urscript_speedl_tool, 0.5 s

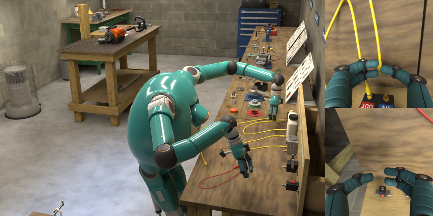R 332 850 1294, 36 90 -22, 33 10 94, 21, tips 0 -20 129, 12 18 130, -12 18 130. L 614 895 1924, -7 98 -16, 46 18 87, 3, tips 0 12 130, 12 -8 131, -12 -8 131. Base. Camera 954, -1 38 92, 100 3 0

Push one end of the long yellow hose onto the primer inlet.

speedl(in_tool([0.000, 0.000, 0.000, 0.00, 0.00, 0.00]), a=5) # right
rq_move(213) # right
set_thumb([0.000, 0.000, 0.000]) # right
set_index([0.000, 0.000, 0.000]) # right
set_middle([0.000, 0.000, 0.000]) # right
speedl(in_tool([0.076, -0.031, 0.072, -0.28, 0.07, 0.56]), a=5) # left
rq_move(255) # left
set_thumb([0.000, -0.002, 0.000]) # left
set_index([0.000, 0.003, 0.000]) # left
set_middle([0.000, 0.003, 0.000]) # left
set_base([0.000, 0.000, 0.000])
